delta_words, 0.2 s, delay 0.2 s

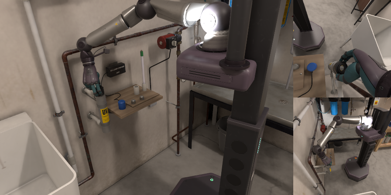R -280 509 1062, 10 94 32, 7 32 -95, 41, tips 14 18 124, 24 73 125, 6 75 125, -10 43 56, -22 41 51. Base. Camera 663, -3 47 88, 100 6 0

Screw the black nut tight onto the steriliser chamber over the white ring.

R left 2 away 2 tipaway 1 cw 57 close 15t503517496i499494499m500492498r500500500l501500500
